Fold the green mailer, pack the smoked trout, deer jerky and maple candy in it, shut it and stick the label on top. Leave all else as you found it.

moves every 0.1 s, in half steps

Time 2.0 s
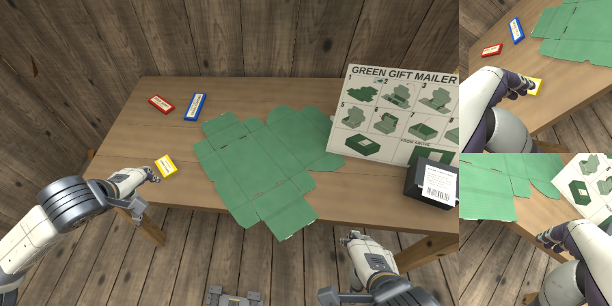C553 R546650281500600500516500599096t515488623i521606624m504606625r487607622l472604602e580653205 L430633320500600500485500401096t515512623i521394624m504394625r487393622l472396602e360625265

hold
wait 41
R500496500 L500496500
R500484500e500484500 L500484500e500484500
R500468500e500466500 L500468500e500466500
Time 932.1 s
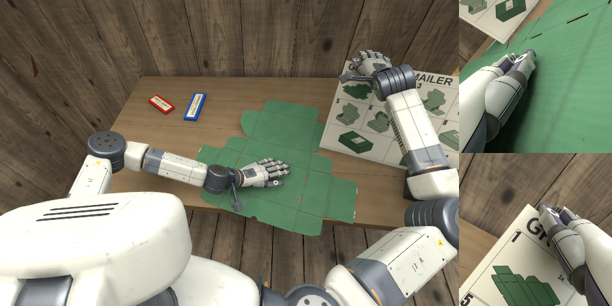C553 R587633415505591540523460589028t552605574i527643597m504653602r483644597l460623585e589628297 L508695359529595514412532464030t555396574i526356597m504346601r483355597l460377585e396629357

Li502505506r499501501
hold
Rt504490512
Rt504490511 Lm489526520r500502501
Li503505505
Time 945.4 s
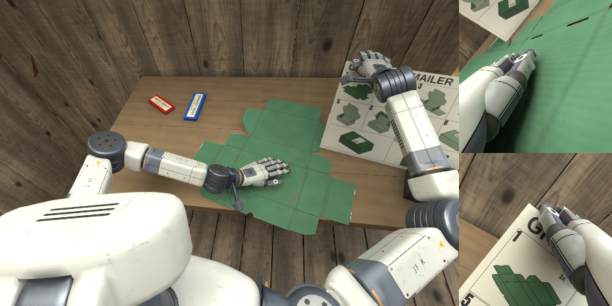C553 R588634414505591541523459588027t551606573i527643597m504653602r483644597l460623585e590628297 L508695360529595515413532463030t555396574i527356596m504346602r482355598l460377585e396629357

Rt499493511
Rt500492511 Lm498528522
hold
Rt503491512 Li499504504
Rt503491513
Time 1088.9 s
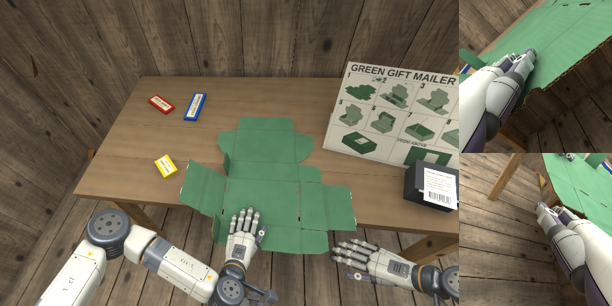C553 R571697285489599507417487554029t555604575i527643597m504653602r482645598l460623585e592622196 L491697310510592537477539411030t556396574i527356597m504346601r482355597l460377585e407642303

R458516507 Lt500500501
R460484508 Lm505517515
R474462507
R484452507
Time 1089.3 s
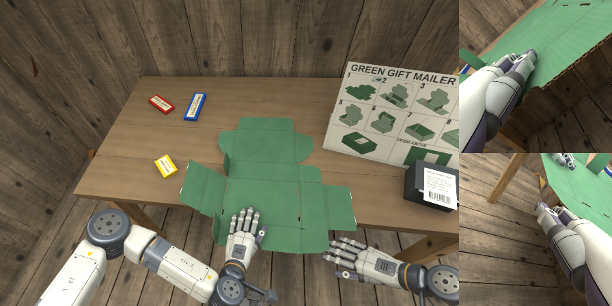C553 R564694286489599508417487554029t555604575i527643597m504653602r482645598l460623585e592622196 L491697310510592537477539411030t556396575i527357597m504346601r482355597l460377585e407642303

R487454506
R480454506499500502500 Lm506517515
R470450510
R456454510
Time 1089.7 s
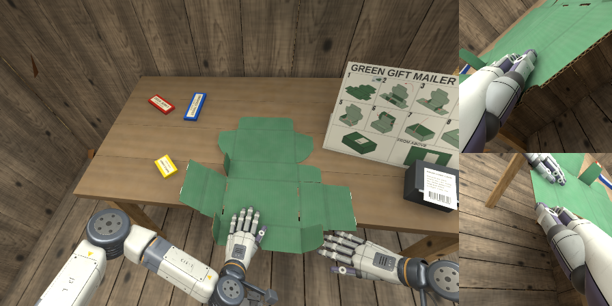C553 R558682286489599507417487554029t555604575i527643597m504652603r482645598l460623585e592620194 L491697310510592537477539411030t556396575i527357597m504346601r482355597l460377585e407642303

R445464513m501502498
R436482512
R432498514m501502497
R435518514m501502497
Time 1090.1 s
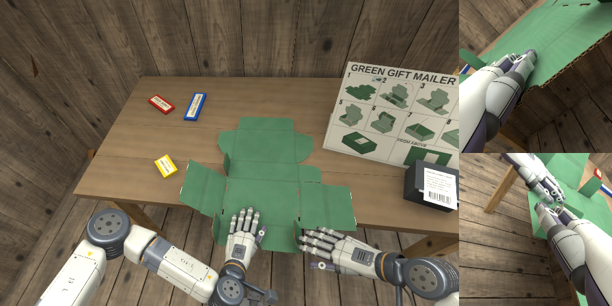C553 R544678288489599507417487554029t555604575i527643597m504653602r482645598l460623585e592621197 L491697310510592537477539411030t556396575i527357597m504346601r482355597l460377585e407642303

R440534512 Lr500508508
R451550510 Lm506517516
R464560508
R477552507m501500500e500514519
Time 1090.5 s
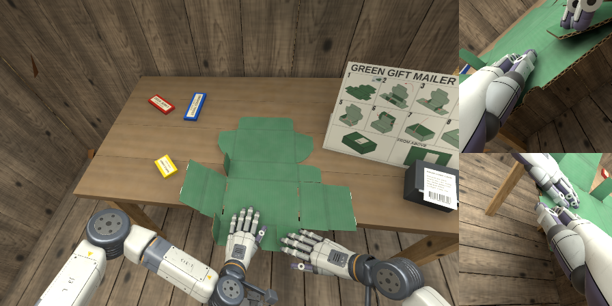C553 R535687289488599507417486554030t555604575i527643597m504655600r482645598l460623585e592626202 L491697310510592537477539411030t556396575i527357597m504346602r482355597l460377585e407642303

Rm501499501e500502512
R504492505
R515458507
R521432508m500499502
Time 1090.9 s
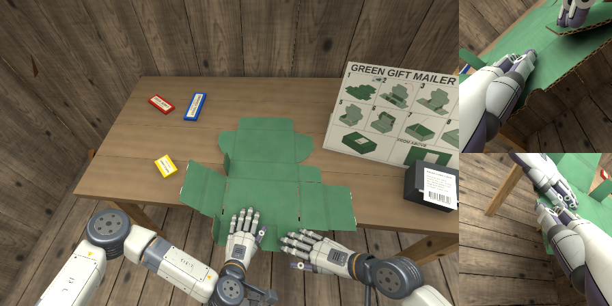C553 R536683290488599508417486554030t555604575i527643597m505654600r482645598l460623585e592625202 L491697310510592537477539411030t556396575i527357597m504346602r482355597l460377585e407643303

R522422509 Lm506518516
R532430520497502501500m499499501
R548440540494504501500
R563460558491504504500
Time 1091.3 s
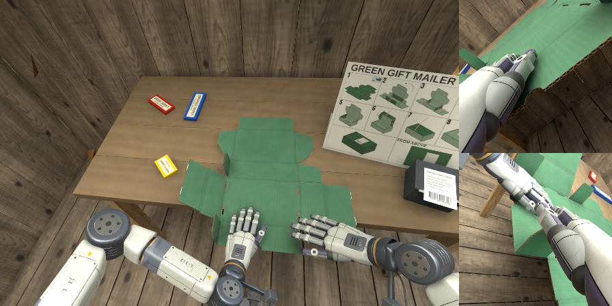C553 R543669295488599506418487555029t555604575i527643597m504653602r482645598l460623585e593623203 L491697310510592537477539411030t556396575i527357597m504346602r482355597l460377585e407642303

R572480573489506503500
R577496581487508501500 Li500507507
R577502584487508501500
R575506587486508503500e481518590
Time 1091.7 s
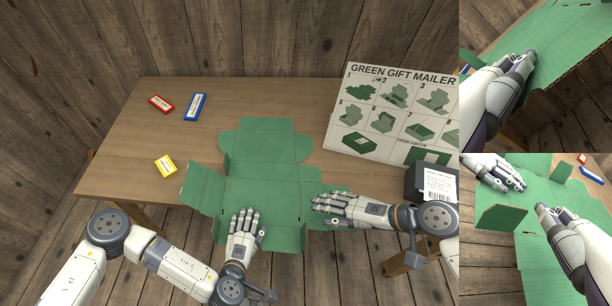C553 R559667311486599498421490560029t555604575i527643597m504653602r482645598l460623585e591628217 L491697310510592537477539411030t556396575i527357597m504346602r482355598l460377585e407642303

R569512593489506503500e474512602
R563518596489506503500e464508610
R557524597489506503500 Li500506507
R544526584492504502500
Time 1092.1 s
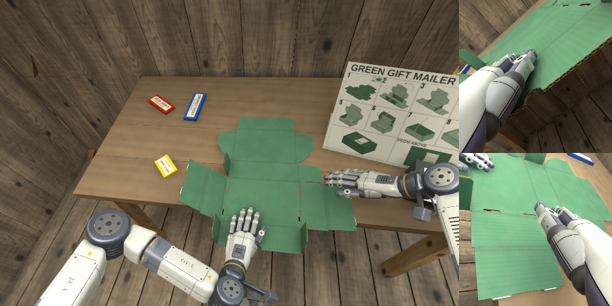C553 R571670329482598490424492564029t555604575i527643597m504653602r482645598l460623585e584630240 L491697310510592537477539411030t556396575i527357597m504346602r482355598l460377585e407642303

R528520557496502500500 Lm506518516
R520514536497502498500 Li500506506
R517512529 Li500505506
R517512529497502501500
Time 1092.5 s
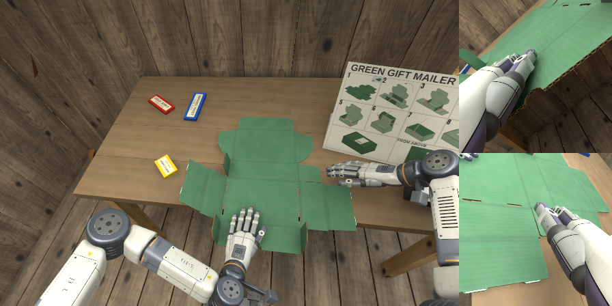C553 R574672336482598489425494565029t555604575i527643597m504653602r482645598l460623585e576629253 L491697310510592537477539411030t556396575i527356597m504346602r482355597l460377585e407642303

R516512531 Li500506507
R518512532497502501500 Li500510509
R515510528496500500500 Li500506506m506519516
R508508517 Li500509508
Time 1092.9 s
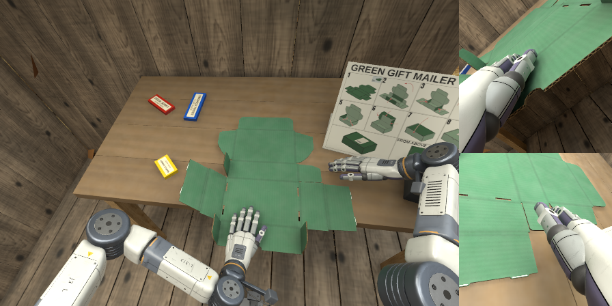C553 R577673341481597487425494566029t555604575i527643597m504653602r482645598l460623585e564625267 L491697310510592537477539411030t556396575i527357597m504347602r482355598l460377585e407642303

Li500506505
hold
Lm506518515
Li499507507r500507507
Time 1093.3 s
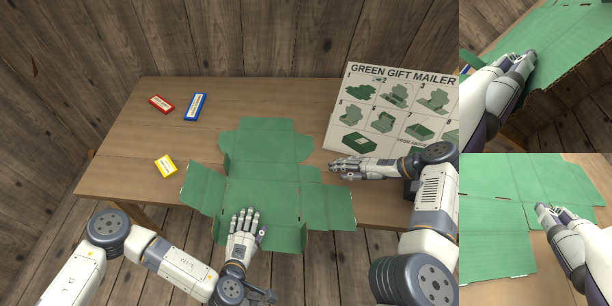C553 R577673341482597486425495566029t555604575i527643597m504653602r482645598l460623585e560624270 L491697310510592537477539411029t556396575i527357597m505347602r483355598l460377585e407642303

Lm506518516
Lm506519516
R503514507500506500500e530516474 L501536503493504503500m506519517
R499522506500514500500e562536439 L503540511510504499500
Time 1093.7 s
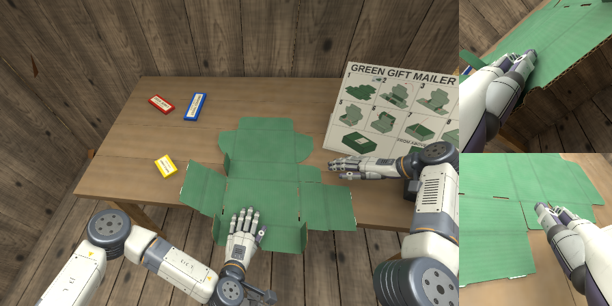C553 R577675342482597487427495568029t555604575i527643597m504653602r482645598l460623585e562625268 L491698311512590542478543413029t556396575i527358597m505348603r483356598l460377585e407643303

R496522500499512502500 L505542515518502497500m506519517
R498510499 L507540516521502497500i499506507m505517515r499506507
R498520503 L505538518522504495500e499546483
R497542505 L505538518524504496500r499504504e492556479
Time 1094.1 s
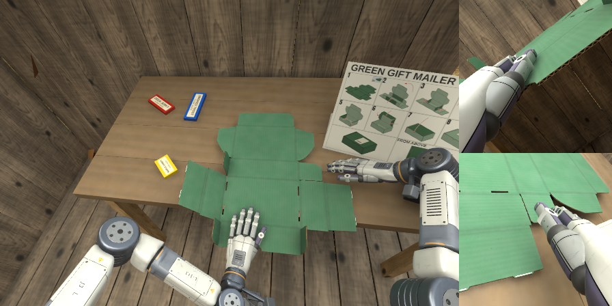C553 R576678341481597488430495571029t555604575i527643597m504653602r482645598l460623585e569629261 L493701315517577562481564425026t555396575i527360601m505351607r483358601l460377585e409649300

R491552506 L505532515515504498500t500500499i499502502r499503502e493540484
R484546507500498500500 Lm505513511r499502502e494516494
R472530511500494500500 L499514497481502507500i499501501m505513510e482508498
R461514513500490500500 L497506489464502513500t499499500i499500501m505512510r500502502
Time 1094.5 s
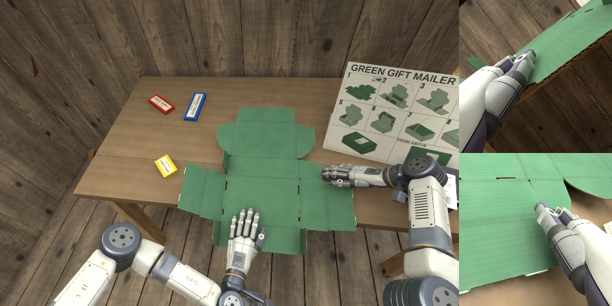C553 R572686342481597487428495570028t555604575i526643597m501651604r482645598l460623585e567634262 L493702315517575563481566427026t555396574i527359600m504350606r482357600l460377585e408655298

R466504512m501500500 L498502485455502515500t500499500i499500500m505511510r500503503
R479500508m504503497 L496502483453504515500m506510509r500503503
R491498504m508505496 L496502483453504515500t501501501i500501501r500502503
R492498502i501499502m509504496 L496506483453504515500r500502502e485482509
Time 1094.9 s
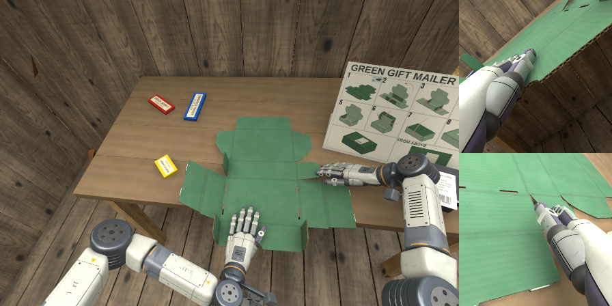C553 R569685343481597487428495569029t555604575i526645595m498650605r482645598l460623585e567634262 L492698312512589545478546414029t555396574i526357597m504347603r482355598l460377585e404652300

R492494505500494500500m510504495 L497512489464504513500i500502501m506512511r500502502
R489490507500492500500i500497504m508505494 Lr500504504
R476476508m508505494 Li500506505m507514513r500503503
R461460509i499495505m508505494 L501526498485504505500i500503502r501504504
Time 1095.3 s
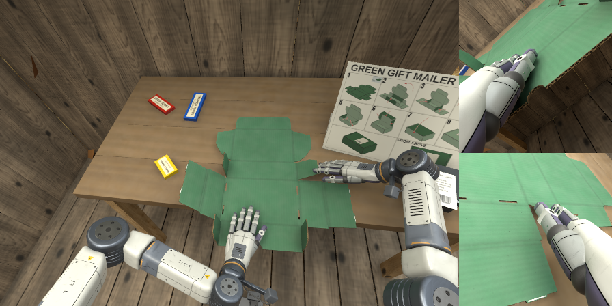C553 R566680344480597488426493567030t555604575i528646594m503652603r482645598l460623585e567633262 L491697310510593536477538410030t556396575i526356597m504346601r482355598l460377585e404650300

R447460509i498495506 Li501502501r501503503
R436470512m508505494 Li501502501
R429486512498496499500m508506492 Li501502500r500503502
R426504513i495494507m510508491e499504502
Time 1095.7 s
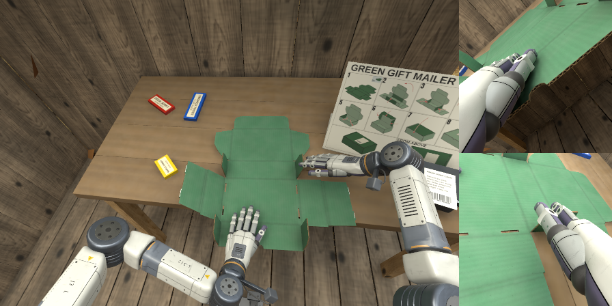C553 R554674346481597488427494568029t555604575i531648591m499648607r482645598l460623585e570632259 L491697310510593536477537410031t556396575i527355595m504345600r482354596l460377585e403650300

R430526510i495492509m511509490e495508504 Li500503501r500502501
R435546509i494492510m514510488 Li500501499m507515515r500504502
R451560507i495493509m508506492 Li500499498
R465560507i500501499m504502497 Li500503504m506517516r500503502
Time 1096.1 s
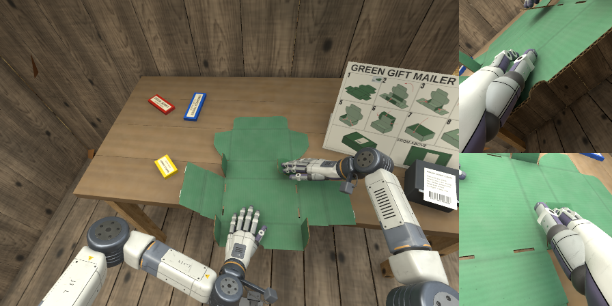C553 R542683347481597487426495567031t555604575i525641600m512659595r482645597l460623585e569636260 L491697310510593536477537410032t556396575i527355592m504344599r482354594l460377585e403650300

R483546504i501503497m500501498 Lm506518517r500504504
R495520504i501502498m495497504 L501520498i500504505r500505505
R505480503i501501498m493495506 L501498498i500504505m506519517r500505506
R511448505m494496506 L502470501m506519518
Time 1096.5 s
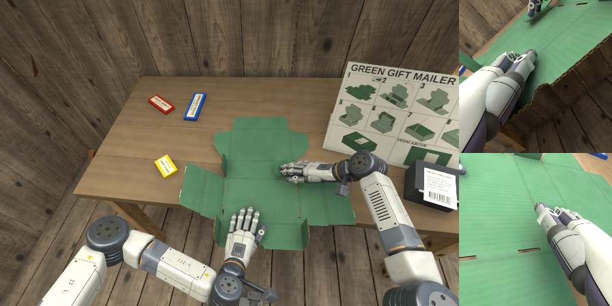C553 R541683348481597487425494566030t555604575i527643597m507655599r482645597l460623585e568638260 L491695310509594534476535410028t556396575i527358597m505348603r483357598l460377585e403650301

R516422505m497499502 L503446502i499503504r500504505e499464513
R515416502498500503500m498499502 L503432502i500499500m504514512r500501502e500458514
R514426492492502514500 L514430508493510503500i500498498m501504503r500499500e499456513
R513444482483504523500m500499501 L524438515491520504500m496490492r500498499e493458512
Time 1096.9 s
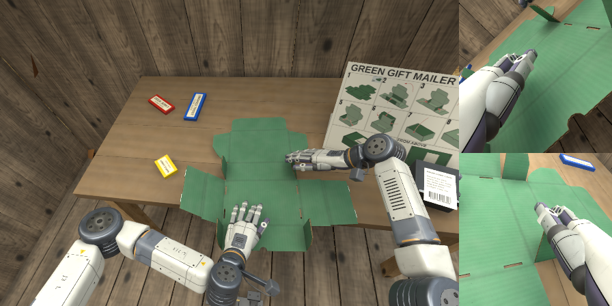C553 R544667347475595483426493567029t555604575i527643596m504654602r482645597l460623585e569631261 L493682311509595529471530409021t556396575i527358597m510363617r483358600l460377585e403642303

R511464474479506529500 L532452520491526504500i500499499m495487489e494460510
R508478472478506531500 L538468519491528504500m495489491r500498499
R506486468477506533500 L529482514493522503500m498493492r500498498
R506488468478506531500 Lm499496495
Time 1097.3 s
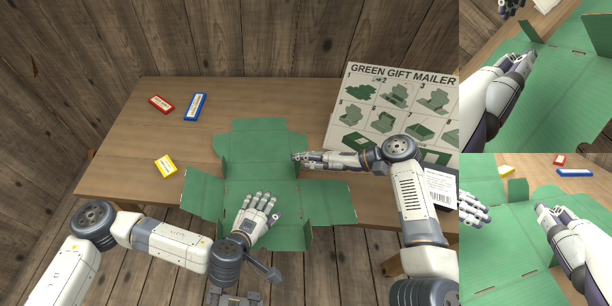C553 R544662340454584471432487572029t555604575i527643596m504654602r482645597l460623585e569631261 L499676314510597522455524414029t556396575i527357597m505348604r482356598l460377585e402636305

R506490468478506531500 Lr500499499
R506490468480506532500
R504494467477506533500
R505494470478506531500e511516483
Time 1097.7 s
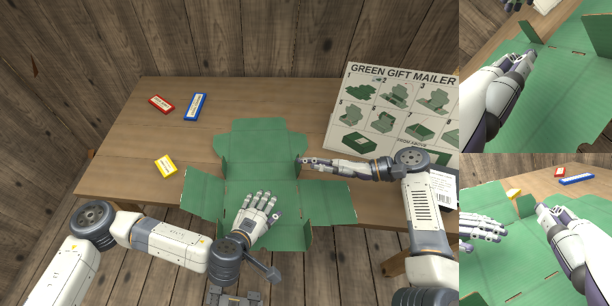C553 R545659333435565461438484577029t555604575i527643596m504654602r482645597l460623585e571635258 L499676314511597522455524414030t556396575i527357597m504347602r482355597l460377585e402636305

R503492469478506531500
R504492467478506531500
R502492466480506532500
R503494469480506532500
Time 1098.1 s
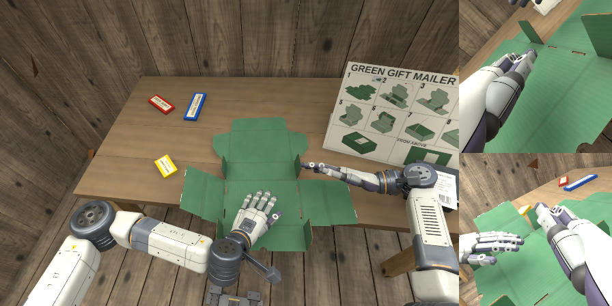C553 R545657327421543457446482582029t555604575i527643596m504654602r482645597l460623585e574640252 L499676314511597522455524414030t556396575i527357597m504347602r482355597l460377585e402636305

R501496479486504522500
R501498491492502509500
hold
hold
hold
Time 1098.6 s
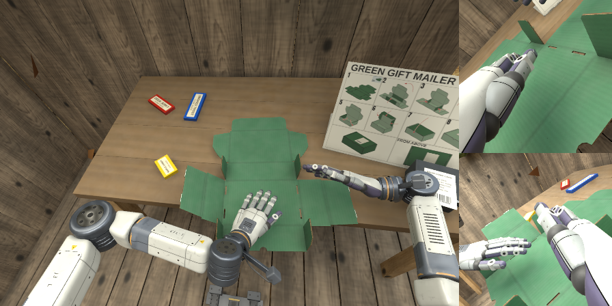C553 R545656325417535456448483584029t555604575i527643596m504654602r482645597l460623585e575643249 L499676314511597522455524414030t556396575i527357597m504347602r482355597l460377585e402636305

hold
hold
R498498499 L501498498
R497498498 L499498497
hold
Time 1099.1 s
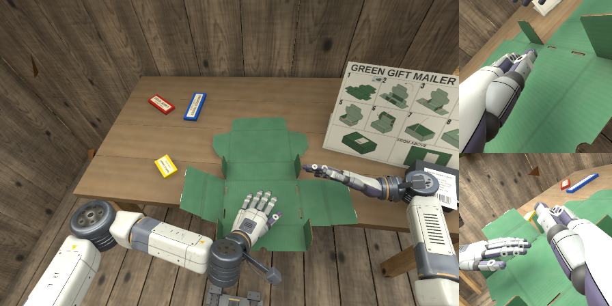C553 R544656324417535456448483584029t555604575i527643596m504654602r482645597l460623585e575643249 L499676314511597522455524414030t556396575i527357597m504347602r482355597l460377585e402636305

hold
hold
R508488498509500494500
R515478495516500486500
R522488495523500479500
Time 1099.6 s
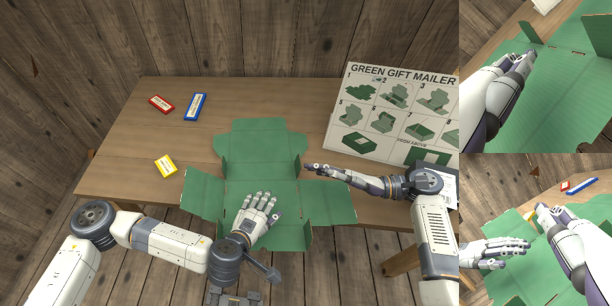C553 R546654324419541458447481583029t555604575i527643596m504654602r482645597l460623585e577641248 L499676314511597522455524414030t556396575i527357597m504347602r482355597l460377585e402636305

R525510494525498475500
R527522495527498472500
R527524495527498472500
R526524493527498472500
